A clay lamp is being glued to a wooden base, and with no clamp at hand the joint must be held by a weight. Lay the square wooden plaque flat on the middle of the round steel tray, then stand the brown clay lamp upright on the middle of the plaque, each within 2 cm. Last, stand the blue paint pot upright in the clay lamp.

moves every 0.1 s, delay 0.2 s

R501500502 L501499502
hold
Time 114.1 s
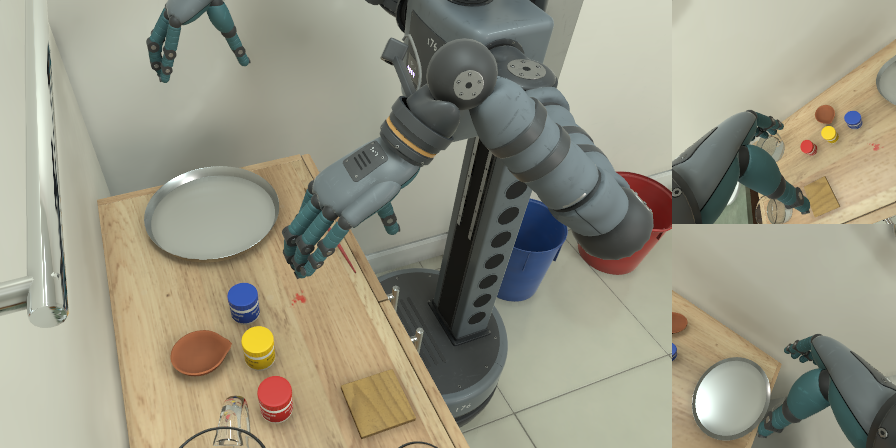C545 R450610441500600500407500464096t515488623i521606624m504606625r487607622l472604602e470586514 L501618363500600500593500536096t515512623i521394624m504394625r487393622l472396602e574612366

Li501500500r500511501l500502501
Li502500500m501500500r500542494l502524507
Lm502500500r502564467l506554496
Li502500500r503552448l507562468
Lr502524453l504539454
Ll502512462
hold
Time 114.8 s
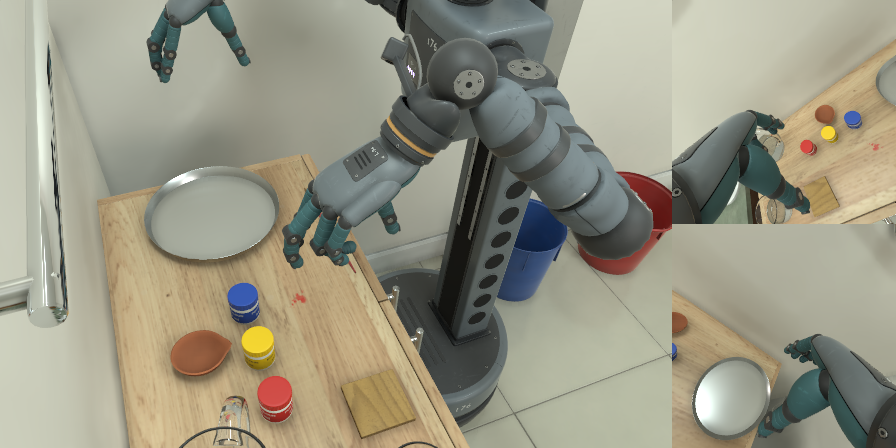C545 R450610441500600500407500464096t515488623i521606624m504606625r487607622l472604602e470586514 L501618363500600500593500536096t515512623i523394624m506394625r489457592l477449599e574612366

R501499501 L501500501i500501501r500500497
R501495501 L503508499t500497501i500503501m500501500l500500498
R501488501 L506519496t500493502i500505502m500504501r500500497l500500497
R501479501 L510532492t500497501i500501500m500502500r500500499l500500499
R501472501 L512542488t500501500i500497499
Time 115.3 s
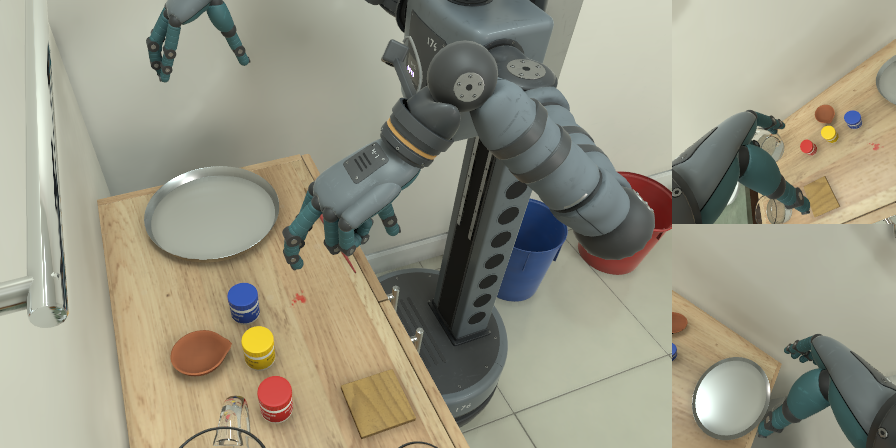C545 R450609441500600500406500465096t515488623i521606624m504606625r487607622l472604602e470586514 L501620363500600500593500536096t515512623i524396625m506394625r490460566l479461561e576612366

R501467502 L514547487r500500501
R501465502 L514548488
R501465502e517478490 L514548488
R501465502e522474491 L513547487499501501500
R501464502e522477488 L512548488
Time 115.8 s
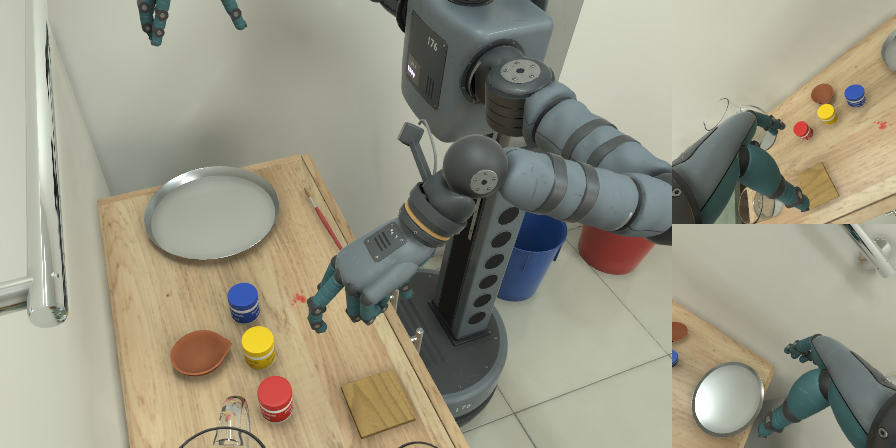C545 R450594441500600500407500464096t515488623i521606624m504606625r487607622l472604602e475578510 L507643357500600500593499536096t515510624i524396625m506396625r490460566l478461560e594611372

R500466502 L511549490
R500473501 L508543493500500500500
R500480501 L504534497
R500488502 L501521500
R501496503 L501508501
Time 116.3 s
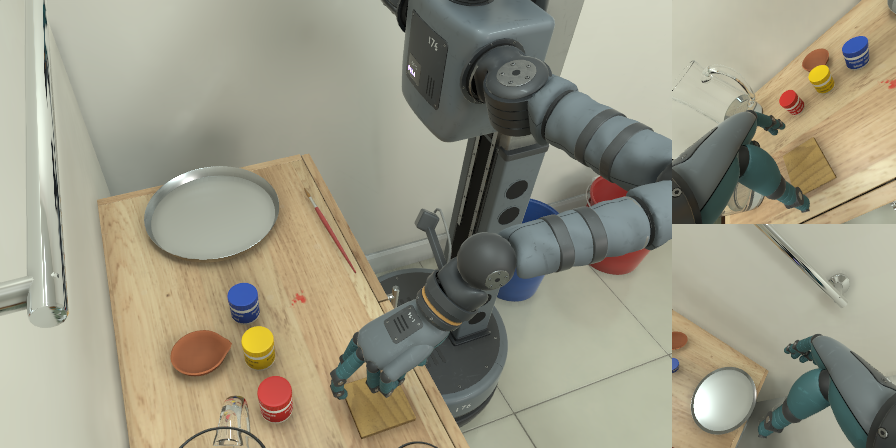C545 R450576441500600500407500464096t515488623i521606624m504606625r487607622l472604602e486567503 L514669350500600500594500535096t515511624i524396625m506396625r490460566l478461560e600609375

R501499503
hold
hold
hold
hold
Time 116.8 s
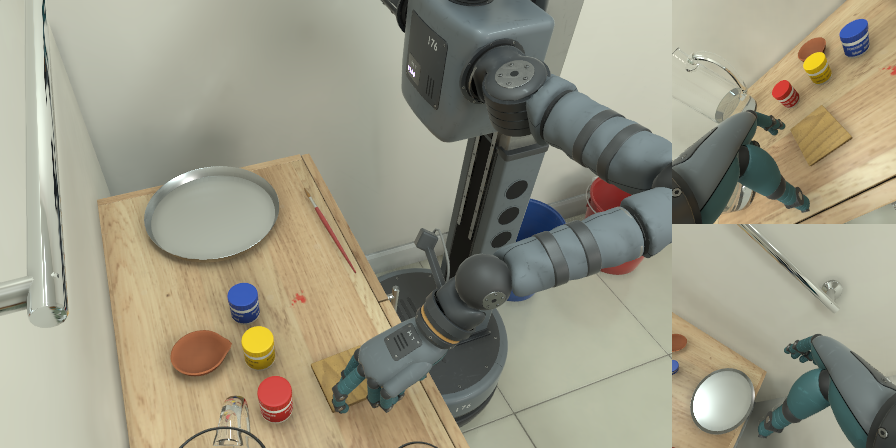C545 R450572441500600500407500465096t515488623i521606624m504606625r487607622l472604602e488566501 L514675350500600500594500535096t515511624i524396625m506396625r490460566l478461560e599609375

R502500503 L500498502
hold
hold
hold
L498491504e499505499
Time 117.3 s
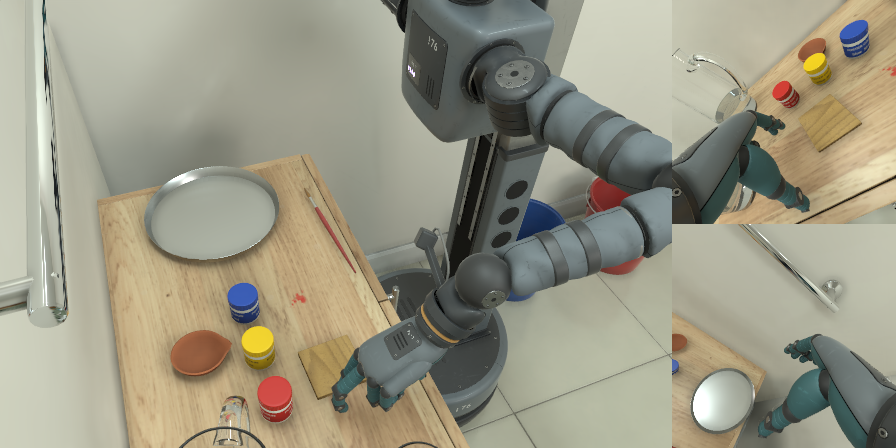C545 R450573441500600500406500465096t515488623i521606624m504606625r487607622l472604602e488566501 L514675350500600500594500535096t515511624i524396625m506396625r490460566l478461560e599609375

L493483509
L483485519500499500500
L474492528500498500500
L469499532500497500500
L471505530500497500500
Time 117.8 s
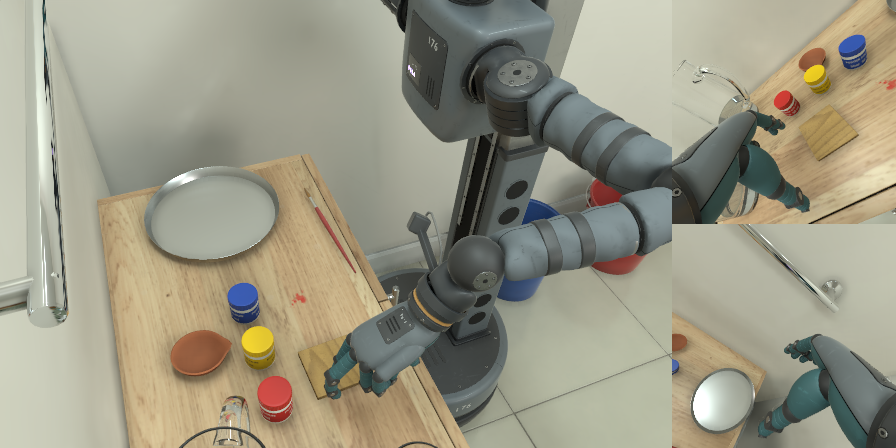C545 R450572441500600500406500465096t515488623i521606624m504606625r487607622l472604602e488566501 L510670354500600500593500536096t515511624i524396625m506396625r490460566l478461560e598611374

L481512521
L491515511500499500500
L498510505
hold
hold
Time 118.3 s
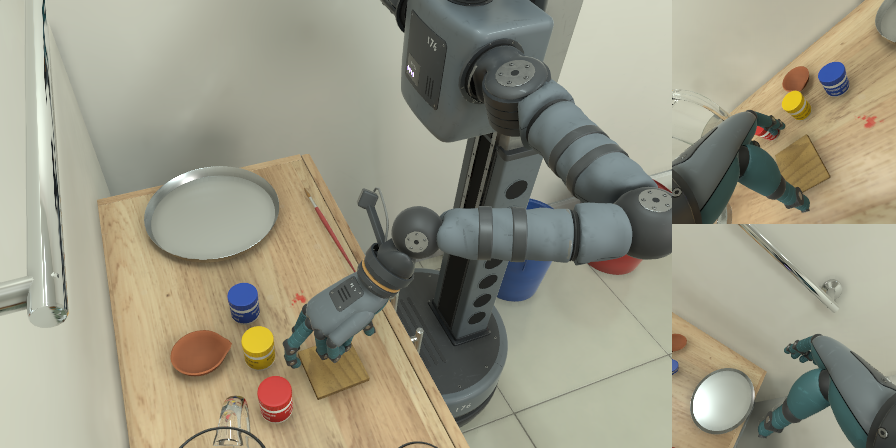C545 R450573441500600500406500465096t515488623i521606624m504606625r487607622l472604602e488566501 L497674366500600500592500539096t515511624i524396625m506396625r490460566l478461560e586615369

hold
L500511501
L500522500
L500523501
L501517501
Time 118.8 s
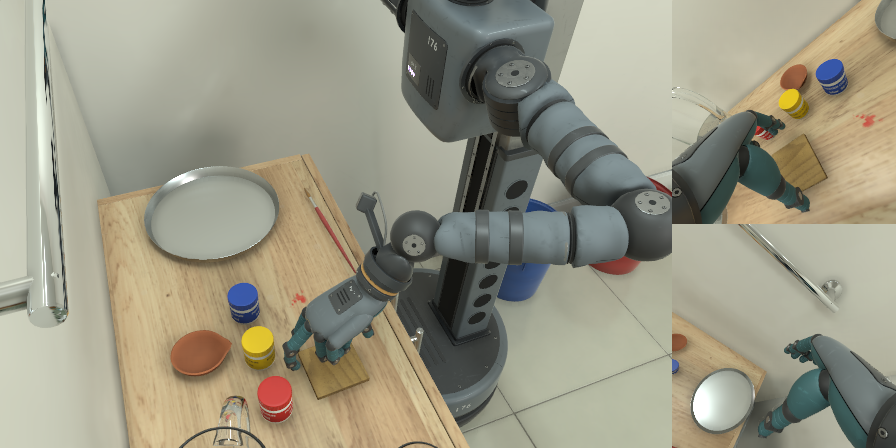C545 R450572441500600500407500465096t515488623i521606624m504606625r487607622l472604602e488566501 L497677366500600500592500539096t515511624i524396625m506396625r490460566l478461560e586616368

L501509501
hold
hold
hold
Lt500492501i500507501m500506501
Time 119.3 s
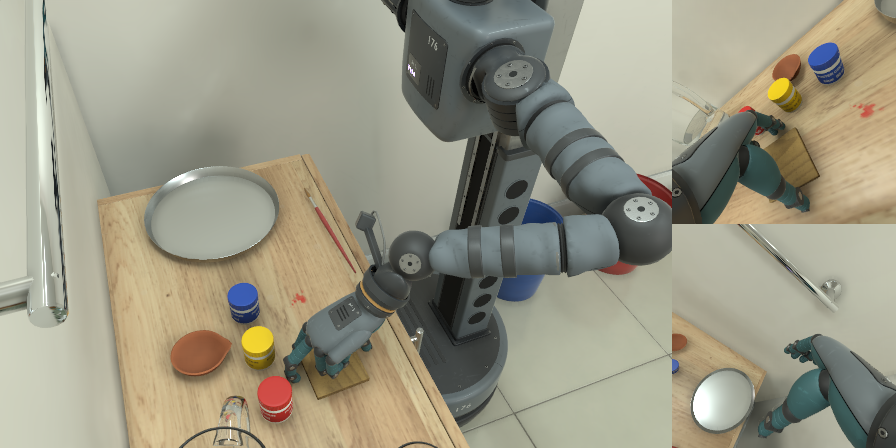C545 R450572442500600500406500465096t515488623i521606624m504606625r487607622l472604602e488566501 L497684366499600500592501539096t515511624i524396625m506396625r490460566l478461560e584617368

Lt500486501i500512501m500512501
Lt500486500i500512500m500513500
Lt500490500i500510499m500513500
Lt500498500i500499499m500505500
Li500498500m500506500
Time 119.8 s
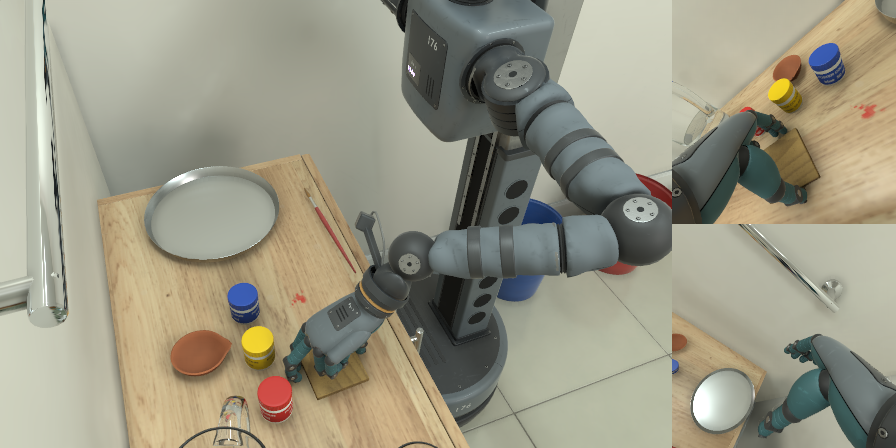C545 R450573441500600500406500465096t515488623i521606624m504606625r487607622l472604602e488566501 L497684366499600499592501539081t515501624i524407626m506402625r490460566l478461560e584617368

Lt500500501m500506501
Lt500491501i500507501m500504501
Lt500484500i499511500m500506500r500500497l501500497
Lt501477499i499512500m500509500
Lr500500497
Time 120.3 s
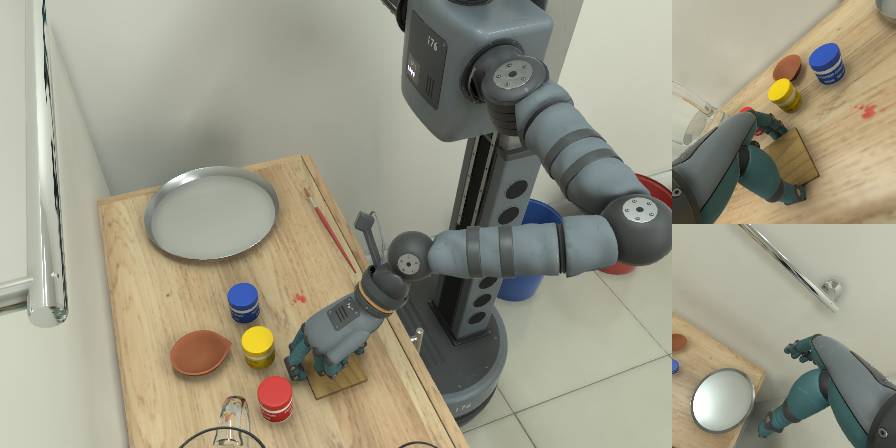C545 R450573441500600500406500465096t515488623i521606624m504606625r487607622l472604602e488566501 L497684366499600500592501539077t515499625i524408625m506407625r490460566l478461560e584617368

Lt501479500m500509500r500500497l501499497
hold
Lr500500497
Lr500499497l500500498
L502496502
L502483502r500499497l500500498
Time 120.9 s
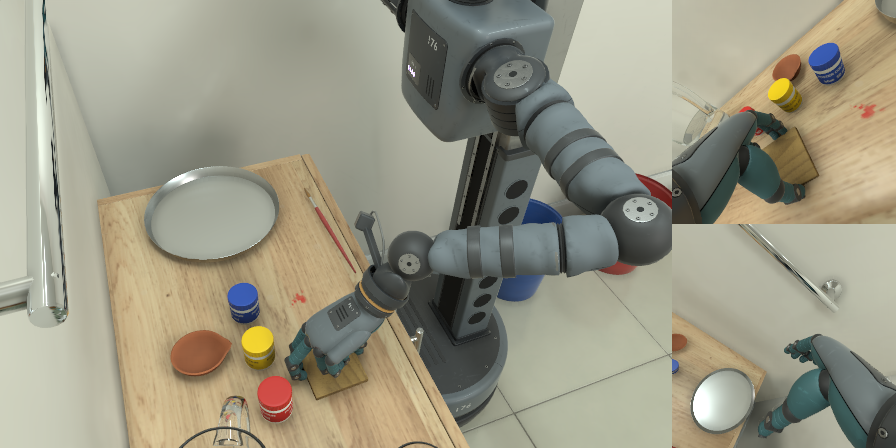C545 R450573441500600500406500465096t515488623i521606624m504606625r487607622l472604602e488566501 L497684366500600500592500539075t515498624i524408625m506407625r490460561l479460555e584617368

R501500502 L498468505
L493458512500499500500
L486461523500498500500r500499499l500499499
L478473533500498500500
L473485539500497500500
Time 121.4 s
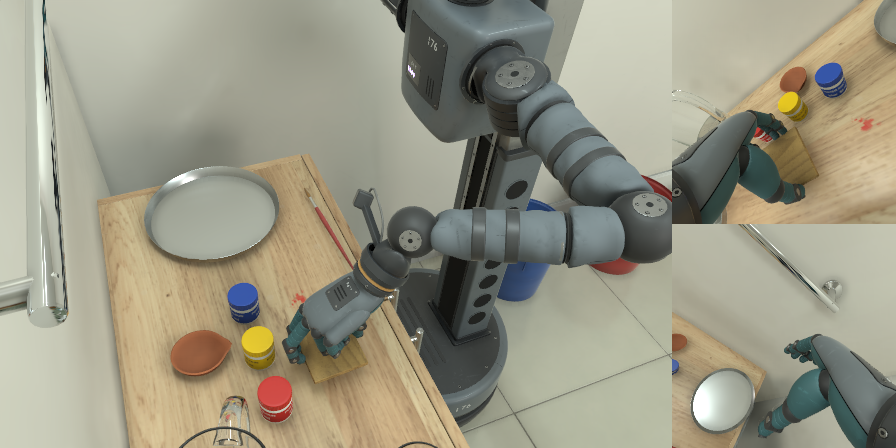C545 R450573441500600500406500465096t515488623i521606624m504606625r487607622l472604602e488566501 L496672368500600500592500540075t515498624i524408625m506408625r490459557l479460552e584616368

L472494542500497500500r499499499l500499499e451510495
L472498543499497500500e445508500
L472499544499497500500
L472499544500497500500
L472499543500497501500
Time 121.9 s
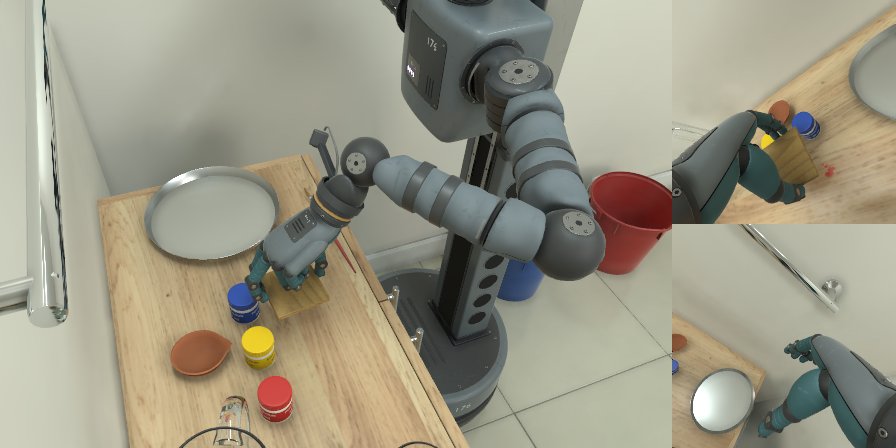C545 R450573441500600500406500465096t515488623i521606624m504606625r487607622l472604602e488566501 L481664388500600500589500545075t515498624i524408625m506408625r490458556l478458551e561621365

L472500543500497501500
L471500544500497500500
L471500544500497500500e451501530
L472499544500497500500
L472499543500497501500
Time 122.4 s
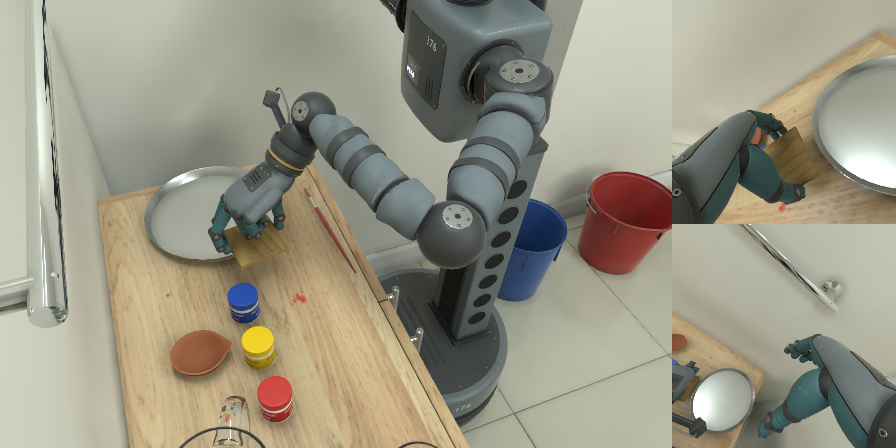C545 R450573441500600500406500465096t515488623i521606624m504606625r487607622l472604602e489566501 L464664411500600500586500550075t515498624i524408625m506408625r490458556l478458551e530625374

L472501543500497501500
L473506542500497500500
L474515540500497500500
L481522530500497501500e484506531
L492525515e494509516
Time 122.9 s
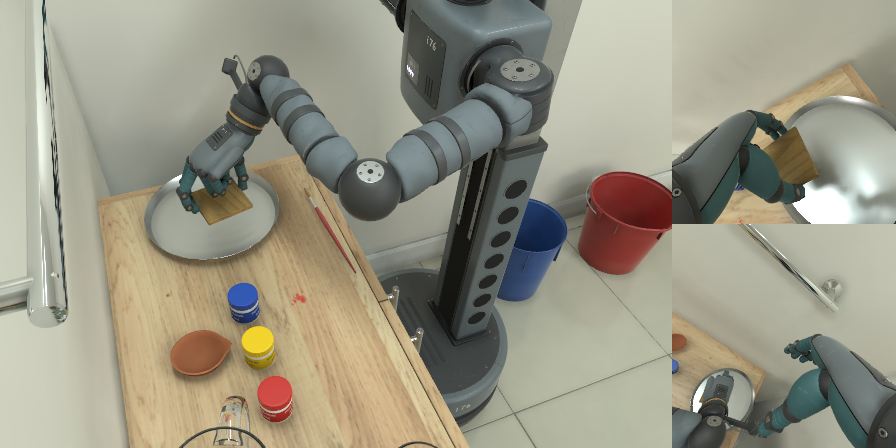C545 R450573442500600500406500465096t515488623i521606624m504606625r487607622l472604602e489566501 L447665434501600500583500556075t515498624i524408625m506408625r490458556l478458551e508625395

L499520504501499501500t502480500r500499500
L501510500
hold
hold
hold
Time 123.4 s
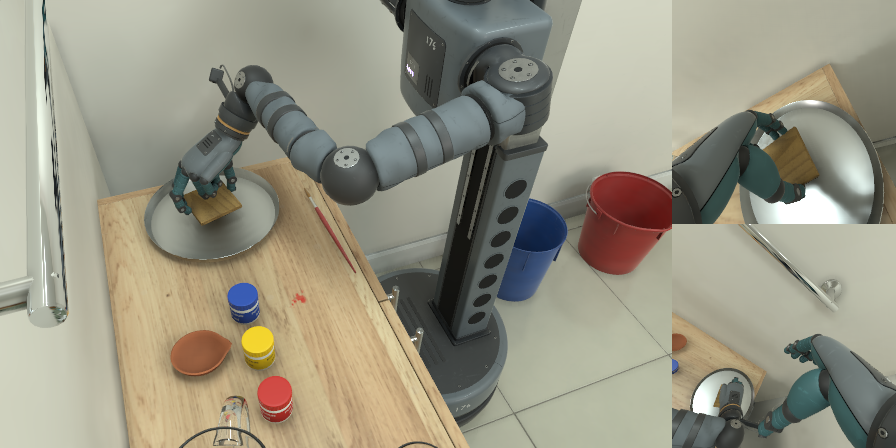C545 R450573442500600500407500465096t515488623i521606624m504606625r487607622l472604602e488566501 L442676443500600500581500559075t515498624i524408625m506408625r490457556l478458551e504629404

hold
hold
L502500500
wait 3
L501509501
L501517502
L501517501
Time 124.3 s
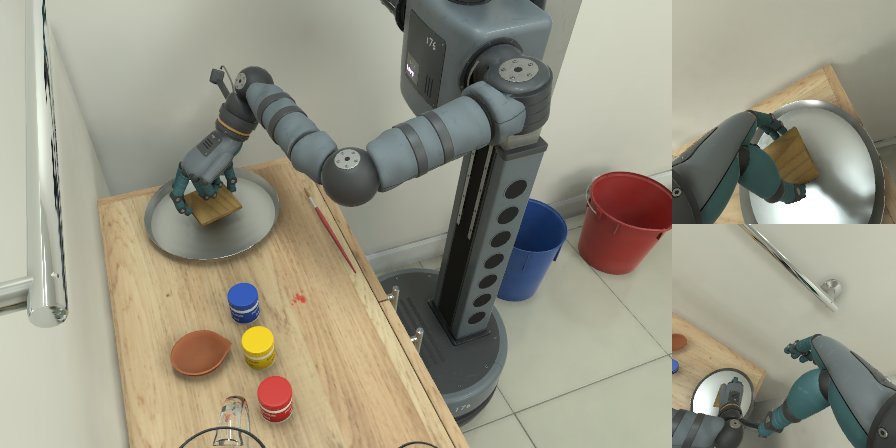C545 R450573442500600500406500465096t515488623i521606624m504606625r487607622l472604602e488566501 L442676442500600500581500559075t516498625i524408625m506408625r490457556l478458551e504630404

L501513500
hold
hold
hold
Lt500485500i500509501m500507500
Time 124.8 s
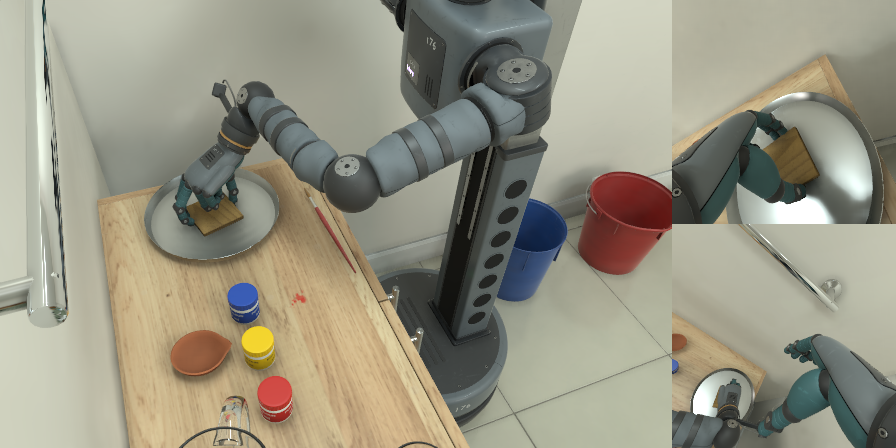C545 R450573442500600500406500465096t515488623i521606624m504606625r487607622l472604602e488566501 L442683443500600500581500559075t516498625i524408625m506408625r490457556l478458551e505633405

Lt500495500i500503500m500502500
Lt500501500i500499500m500499500
Lt500501500i500498500m500498500
Lt500501500i500498500m500497500
L501498500t500501500i500497500m500497500
L501486500t500505500i500494500m500493500r500501501l500501501
L501473497500499500500t500508500i500492500m500491500r500500503
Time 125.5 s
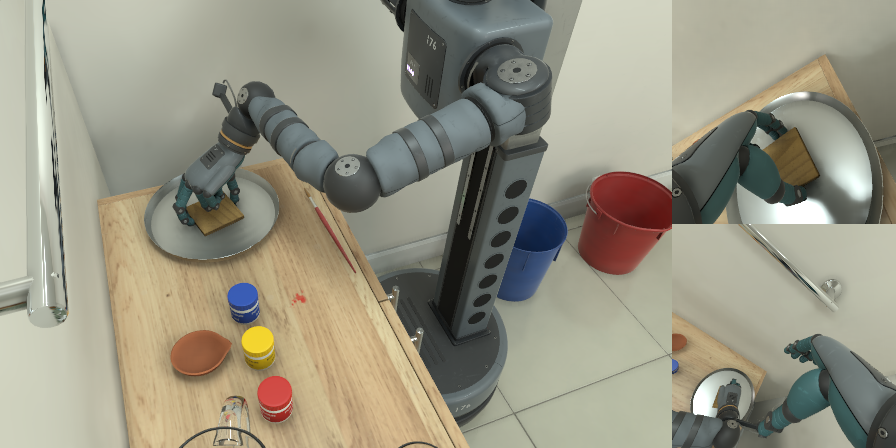C545 R450573442500600500406500465096t515488623i521606624m504606625r487607622l472604602e488566501 L442683443500600500581500559079t516501624i524406625m506407625r490457556l478458551e505633405

L502466485500495500500m500493500r500501504l501502505
L504466472500491500500m500497500r500503504l501501503e503481485
L505476461500487500500r500502506l501501506
L505488454500483500500
L505496451500482499500r500500504l500501504
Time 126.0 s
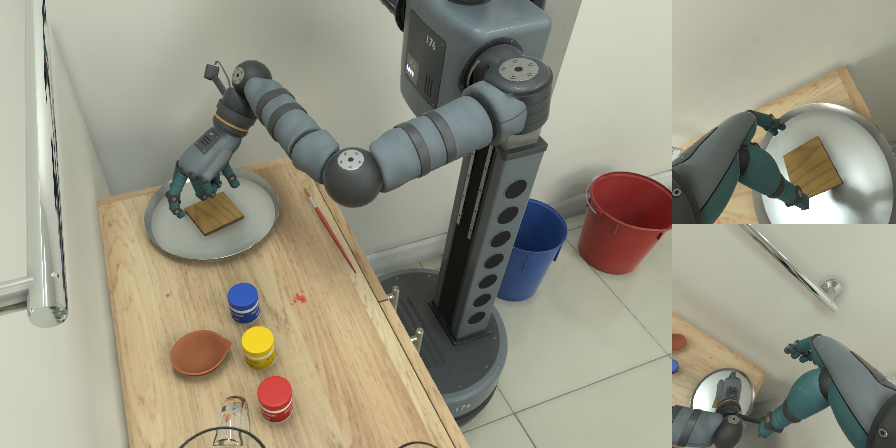C545 R450573442500600500406500465096t515488623i521606624m504606625r487607622l472604602e488566501 L442670436500600500576500564096t515509624i524397625m506397625r490459560l478460554e505627400

L505499451500482500500l500500502
L505500451499482500500r500500502
L505499451499482500500r500500501e509495487
L505499452500482500500
L505499452500482500500
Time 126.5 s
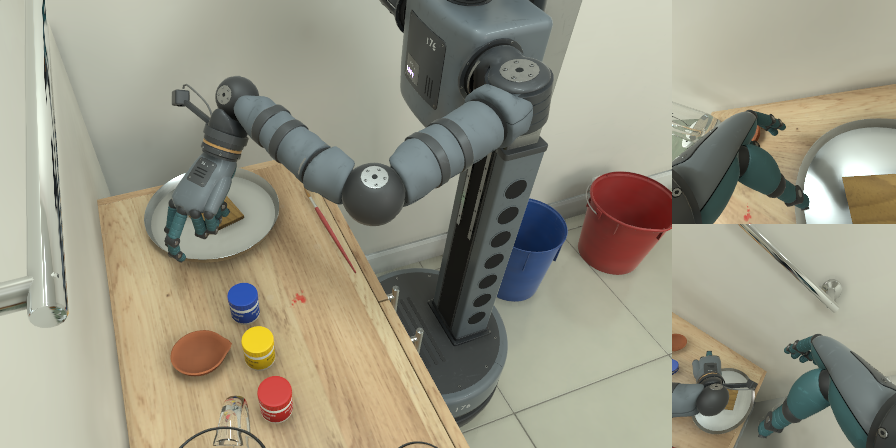C545 R450573441500600500406500465096t515488623i521606624m504606625r487607622l472604602e489566501 L445667409500600500551500586096t515509624i524397625m506397625r490460565l478461559e512626390

L505500452499482500500
L505500452499483500500
L505502453500483500500
L505504455500482500500
L504510466499485500500
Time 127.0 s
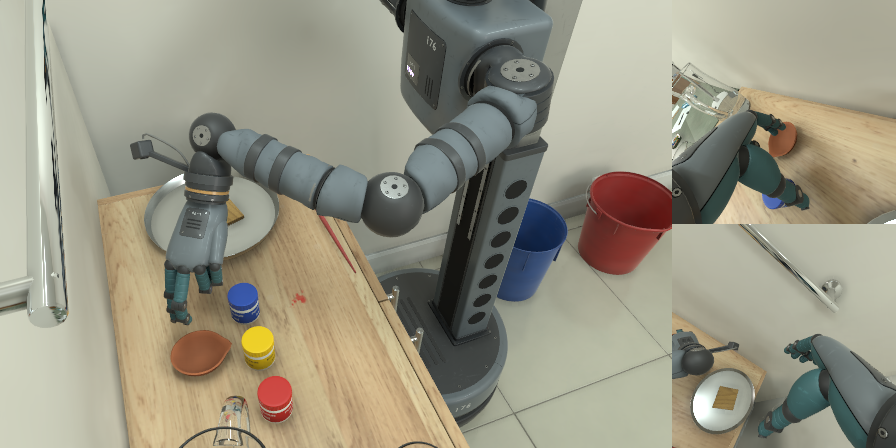C545 R450573441500600500406500465096t515488623i521606624m504606625r487607622l472604602e489566501 L448667382500600500519500598096t515509624i524397625m506397625r490460566l478461559e517624385

L502515480499489500500
L501510492499494501500
L502503499
hold
hold
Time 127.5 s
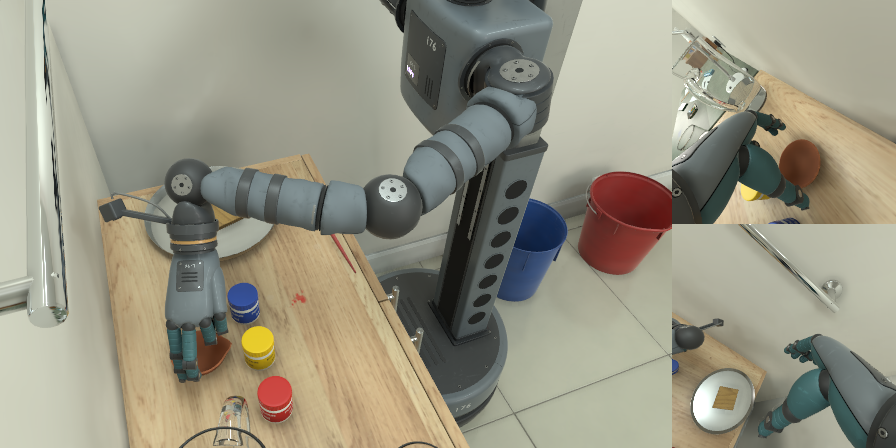C545 R450573441500600500406500465096t515488623i521606624m504606625r487607622l472604602e489566501 L450672365500600500494500600096t515509624i524397625m506397625r490460566l478461559e516626386

hold
hold
L500499502
L500499503
hold
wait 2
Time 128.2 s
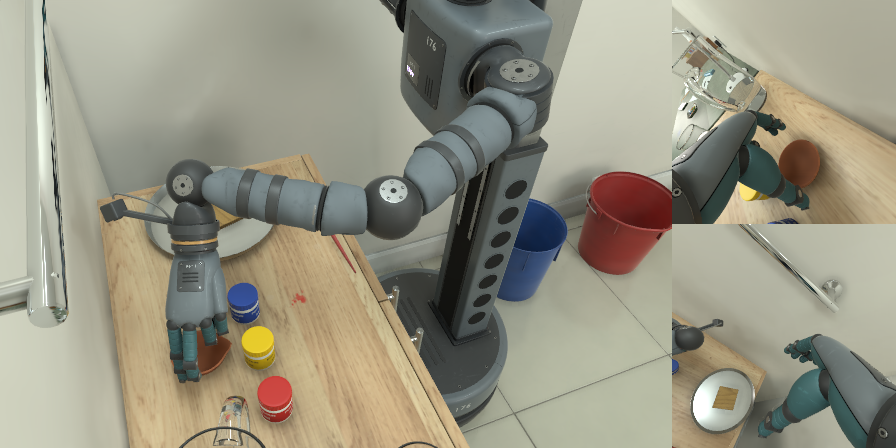C545 R450573441500600500406500465096t515488623i521606624m504606625r487607622l472604602e489566501 L450672366500600500494500600096t515509624i524397625m506397625r490460566l478461559e516626385

L501508502t500498500i500502500m500502500
L501517502
L502519501e498506503
L502516501
L501508501500500500500
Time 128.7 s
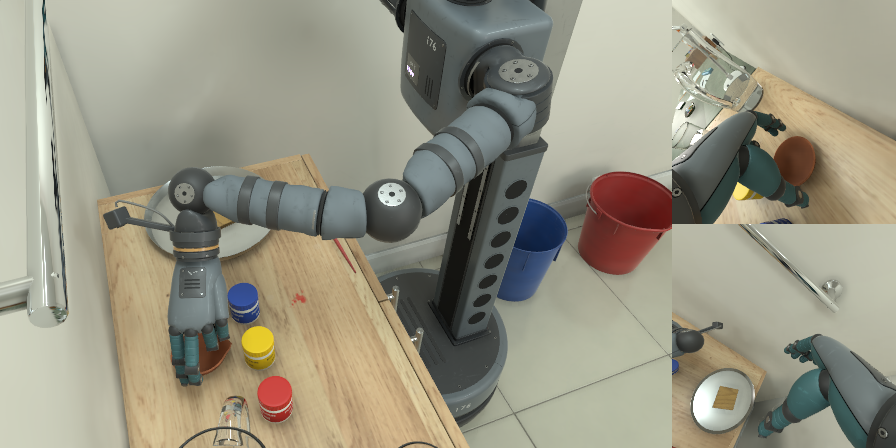C545 R450573441500600500406500465096t515488623i521606624m504606625r487607622l472604602e489566501 L449677366500600500494500600092t516507624i524399625m506399625r490460566l478461559e516628386

hold
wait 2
Lt499493500i500507500m500507500
Lt499488500i500513500m500512500
Lt500488500i500513500m500513500
Lt500488500i500511500m500512501
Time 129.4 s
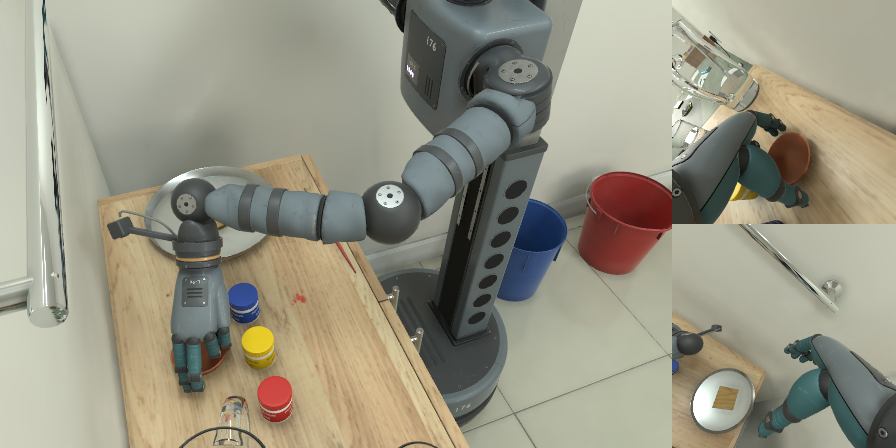C545 R450573441500600500406500465096t515488623i521606624m504606625r487607622l472604602e489566501 L450681366500600500495500600089t515505624i524401625m506401625r490460566l478461559e516629386

Lt500495500i500503500m500503500
Lt500491500i499504500m500503500r500500498l501500498
Lt501485500i499507500m500505499r500500497
Ll501499497
L501491502t501485499i499510500m500508499r500500497
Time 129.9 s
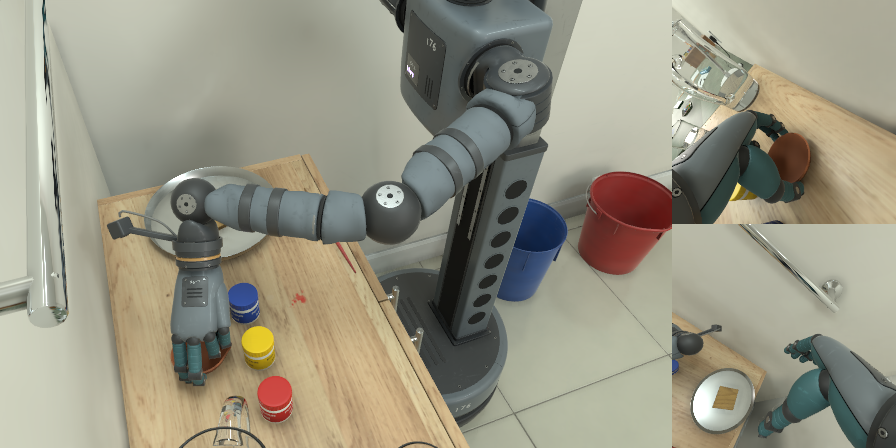C545 R450573441500600500406500465096t515488623i521606624m504606625r487607622l472604602e489566501 L450681366500600500495500600066t515494624i524413625m506413625r490460566l478461559e516629386

L501477503r500500497l501500498
L501468512500502500500l500500498
L500466529500507500500t501485499r500500497l500500498
L498473543500511500500
L497486551500513500500i499508500r500499497l500499498e492496508
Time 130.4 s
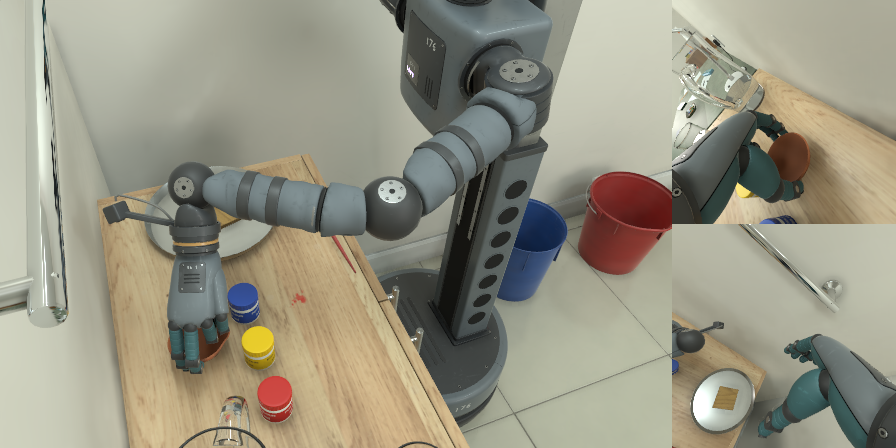C545 R450573441500600500406500465096t515488623i521606624m504606625r487607622l472604602e489566501 L449672368500600500496500600064t515493624i524414625m506414625r490460561l479460555e516626385

L497495555500514500500e490499511
L497499556500515499500e489502514
L497500556500516499500r500499498l500499498e487502517
L497500556500516500500e486496518
L497499556501515500500e486491519
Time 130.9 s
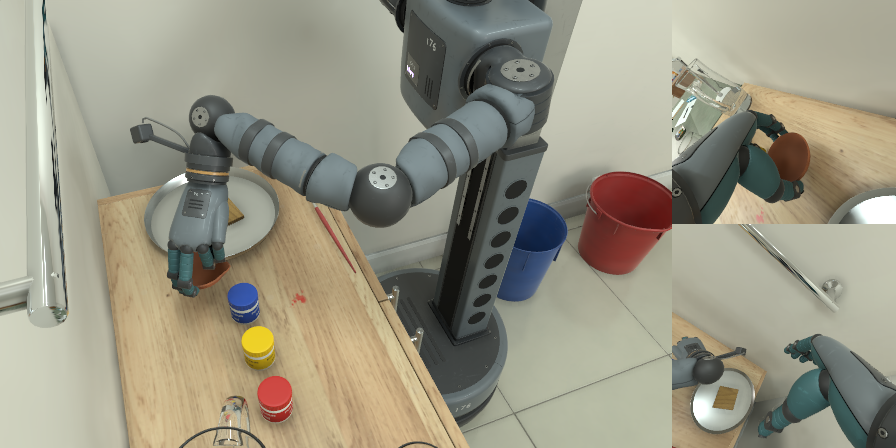C545 R450573441500600500406500465096t515488623i521606624m504606625r487607622l472604602e489566501 L447665395500600500521500598064t515493624i524414625m506414625r490459558l478459553e512624389

L497499555501515500500r500499499e485485521
L497501555500515500500e486483523
L497502555500515500500e486490527
L498507547501514500500e489500524
L499514532501511500500
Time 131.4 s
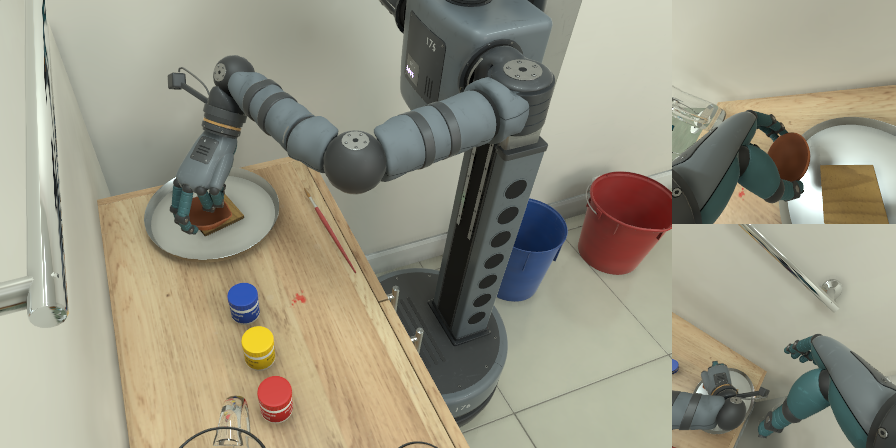C545 R450573442500600500406500465096t515488623i521606624m504606625r487607622l472604602e489566501 L444665426500600499549500587064t515493624i524414625m506414625r490458556l478458551e504618400

L500514516500507500500
L501507505
hold
hold
hold
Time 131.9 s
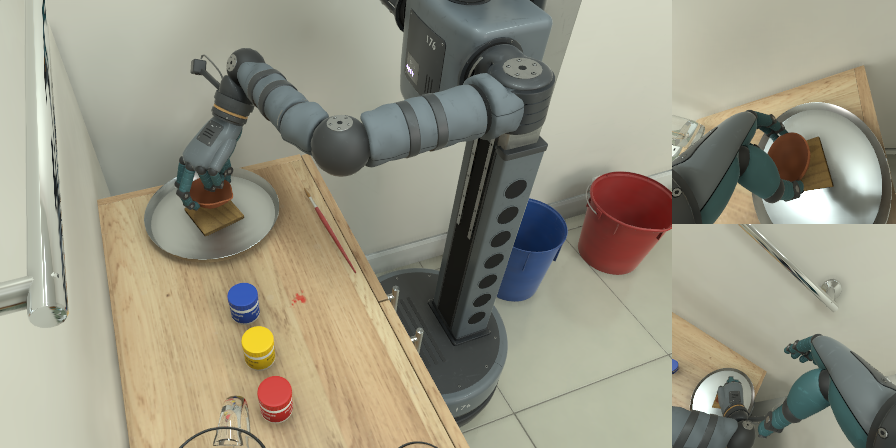C545 R450573442500600500406500465096t515488623i521606624m504606625r487607622l472604602e488566501 L443671441501600499563500578064t515493624i524414625m506414625r490458556l478458551e501620408

L501499500
hold
L501499499
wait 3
L502509501
L502517502
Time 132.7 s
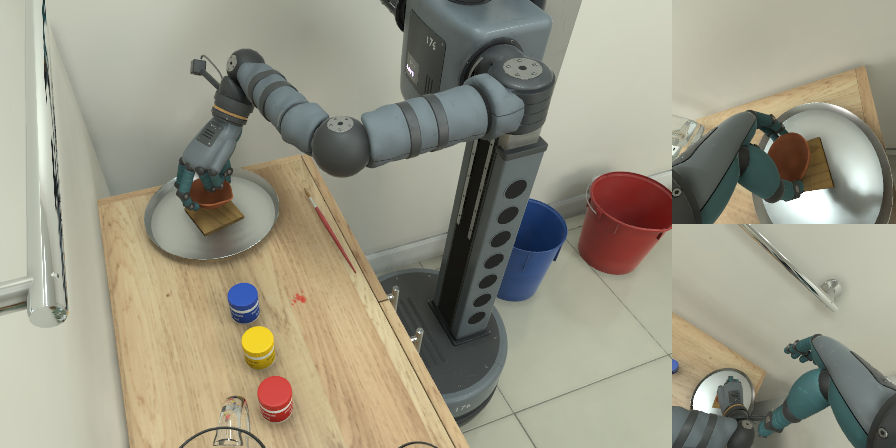C545 R450573442500600500406500465096t515488623i521606624m504606625r487607622l472604602e488566501 L443670441500600500563500578064t515493624i524414625m506414625r490458556l478458551e501620408

L502517502
L501512501
L501507501
hold
hold
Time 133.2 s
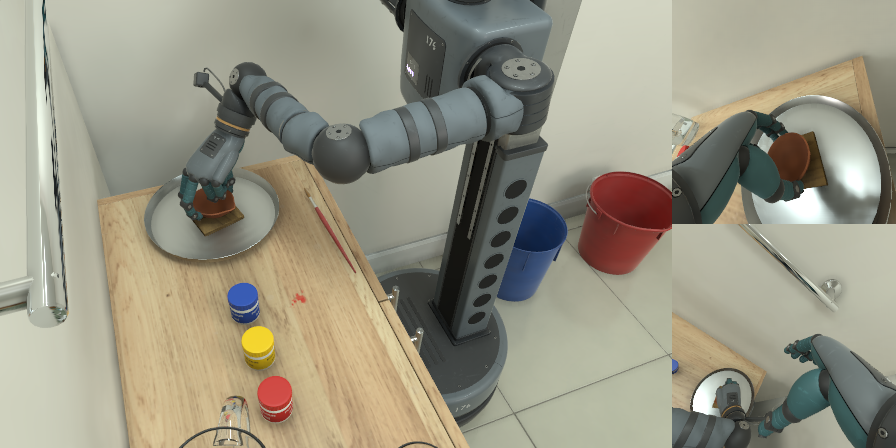C545 R450573442500600500406500465096t515488623i521606624m504606625r487607622l472604602e488566501 L443677441500600500563500578064t515493624i524414625m506414625r490458556l478458551e501624408

hold
Lt500489500i500506500m500505500
Lt500496500i500502500m500502500
Lt500501500i500499500m500499500
Lt500501500i500499500m500499500
Lt500502500i500498500m500498500
Lt500502500i500498500m500498500
Lt500506500i500495500m500494500r500501502l500501501
Lt500510500i500490500m500490500r500503503l500500503
Lr500501506l500501504
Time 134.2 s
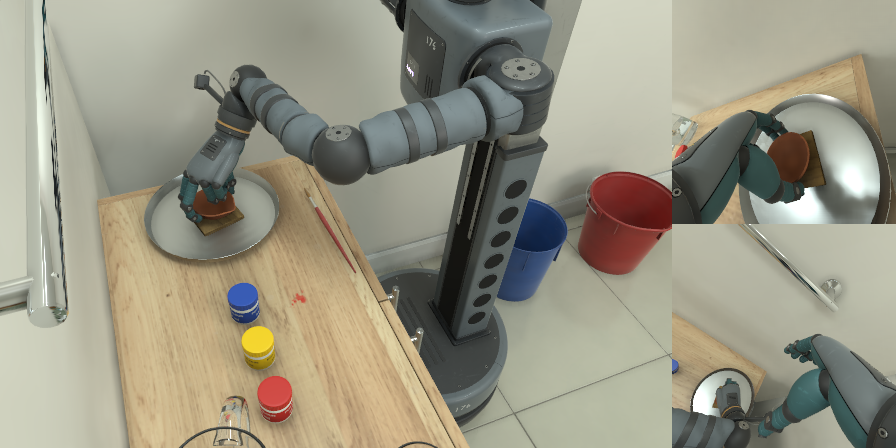C545 R450573442500600500406500465096t515488623i521606624m504606625r487607622l472604602e488566501 L443678441500600500563500578070t515496624i524411625m506411625r490458556l478458551e501624409

Lr500501504l501503504
Lt500501500r500500503l501502505
Lr500500502
L501497500r500500502
L501486500r500500502l500500502
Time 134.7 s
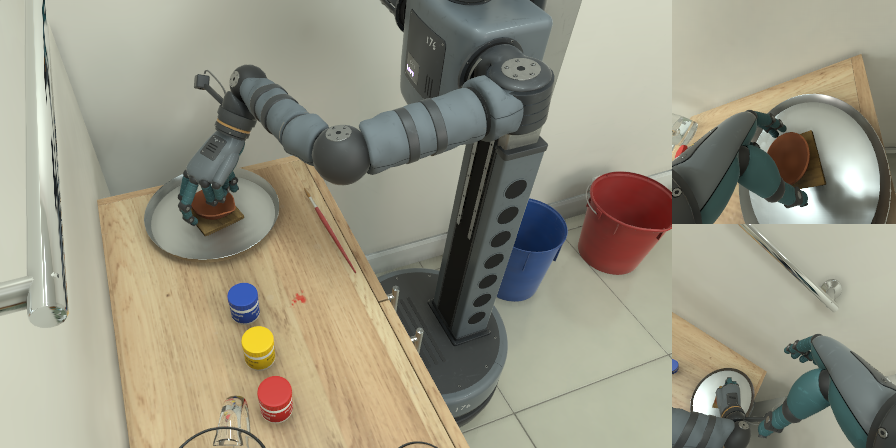C545 R450573442500600500406500465096t515488623i521606624m504606625r487607622l472604602e488566501 L443678441500600500563500578088t515505624i524402625m506402625r490460562l479461557e501624409

L502473497r500500502
L506465487r500500502
L511464474e509479475
L515474462
L517487454
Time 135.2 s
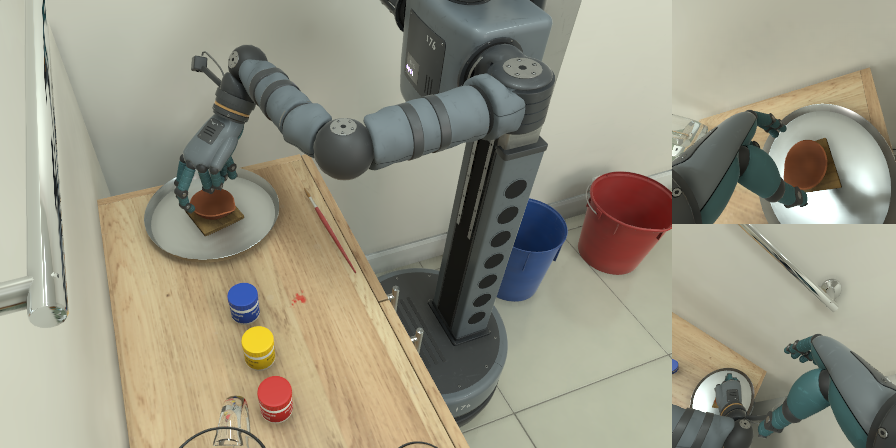C545 R450573442500600500406500465096t515488623i521606624m504606625r487607622l472604602e488566501 L445666437500600500563500578088t515505624i524402625m506402625r490460565l478461560e502619406

L518495451
L519499450
L519500451e534500466
L519500451e535499469
L518502451e537500473
